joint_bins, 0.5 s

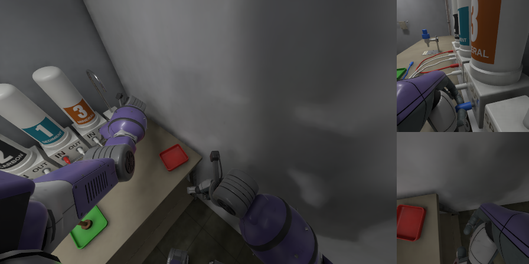R joints 29 20 -56 128 18 -96 131, 277 64 87, -9 77 -64, 45 -54 -71, 15, tips 17 26 106, 17 68 107, 7 43 74, -10 40 66. L joints 54 13 17 46 -48 -97 146, 438 516 28, 13 49 -86, 93 -37 -7, 0, tips 16 -36 105, 18 -58 108, 7 -45 62, -10 -43 56. Torso joints 484. Base. Head 14 52. Camera 130 17 589, 60 15 -79, 24 -97 0

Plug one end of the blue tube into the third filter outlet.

128 128 128 128 128 128 128 40 128 128 128 128 128 128 128 128 128 128 128 128 133 131 128 118 128 134 132 0 127 128 127 128 129 129 128 128 128 128 128 128 128 128 128 128 128 128
